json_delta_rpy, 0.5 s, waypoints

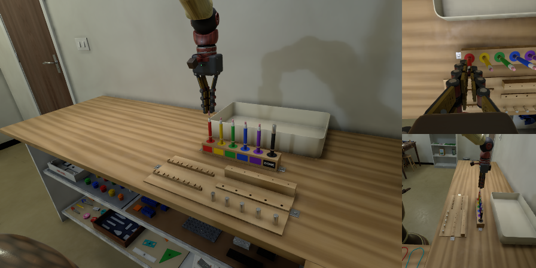R 808 24 172, 1 0 -100, -19 -98 0, 5. Base. Camera 100 -235 436, 83 35 -44, 36 -93 -7

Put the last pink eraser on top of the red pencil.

{"arm": {"position": {"x": -0.9, "y": -0.3, "z": -16.9}, "rotation": {"roll": 0.0, "pitch": -0.1, "yaw": 0.0}, "grip": 0.00}, "base": {"forward": 0.1, "left": -0.1, "turn_left": 0.0}}
